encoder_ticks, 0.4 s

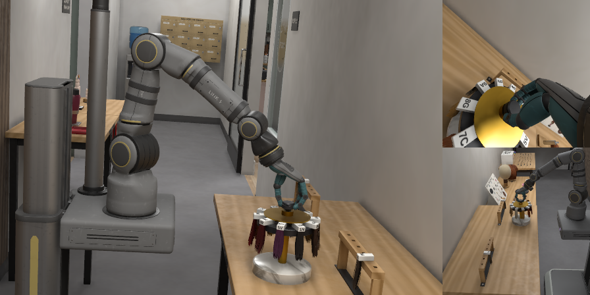R joints 37 0 19 127 10 17 -14, 454 -102 184, 0 0 -100, 98 -22 0, 24, tips 13 21 104, 18 57 106, 3 58 105. Torso joints 568. Base. Camera 146 -1509 594, 9 98 -19, 99 -8 8
2468,2047,2267,3490,2164,2241,1893,24,13,21,104,18,57,106,3,58,105,568,0,0,2048

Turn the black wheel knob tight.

2401,2070,2319,3467,1525,2391,2854,9,14,36,100,17,44,102,4,52,103,568,0,0,2048
